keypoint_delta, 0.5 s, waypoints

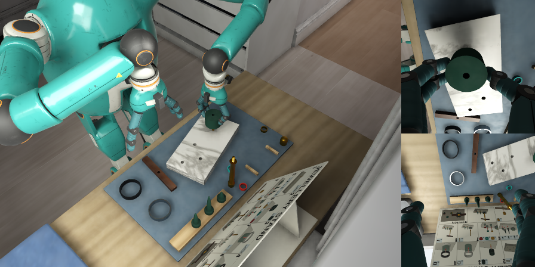R -126 648 554, 0 100 0, 69 0 73, 126, tips 0 -75 146, 12 74 147, -12 74 147. L 24 870 787, -1 100 1, 74 2 -68, 44, tips 0 30 145, 12 -32 146, -12 -31 146. Base. Camera 980, -2 77 64, 100 2 0

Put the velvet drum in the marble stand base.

R500500500 L500533500489501510511501490t500471489i500524493m500524493
